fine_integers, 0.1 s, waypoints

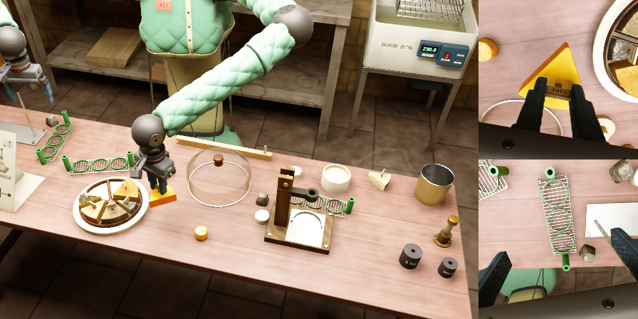R 607 -414 225, 0 0 -100, 0 -100 0, 110. L 905 51 151, 1 0 -100, -53 -85 0, 26. Base. Camera 1754 326 1093, -72 -4 -69, -6 100 1
60735,-41401,22505,-31398,-15,25,11000,90489,5115,15143,-30193,8631,-105,2567,0,0,0

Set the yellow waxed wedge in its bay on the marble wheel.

60771,-41369,22444,-31404,-20,16,11000,88128,-1593,18564,-31300,2133,-82,2308,3,-30,2
